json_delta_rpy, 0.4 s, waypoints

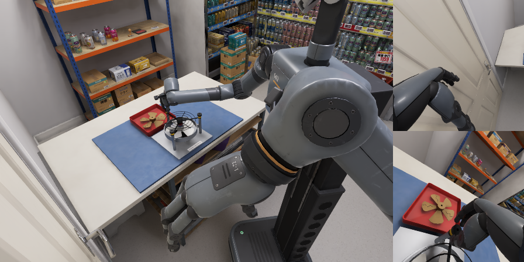R 532 -539 166, -1 0 -100, 33 -94 0, 31, tips 17 23 124, 26 71 125, 6 70 124, -13 40 67. L 428 416 616, 0 0 -100, -100 0 0, 96, tips 17 13 122, 29 -106 123, 6 -107 125, -18 -107 121. Base. Camera 459 601 946, -6 -76 -65, -99 12 -5

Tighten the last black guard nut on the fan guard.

{"right": {"position": {"x": 1.6, "y": 2.1, "z": 0.6}, "rotation": {"roll": 0.8, "pitch": -0.2, "yaw": 50.1}, "thumb": {"thumb_x": 0.1, "thumb_y": 0.1, "thumb_z": 0.0}, "index": {"index_x": 0.4, "index_y": 0.2, "index_z": 0.0}, "middle": {"middle_x": 0.0, "middle_y": 0.6, "middle_z": 0.0}, "ring": {"ring_x": 0.0, "ring_y": 0.0, "ring_z": 0.1}}, "left": {"position": {"x": 0.7, "y": 0.1, "z": -0.4}}}
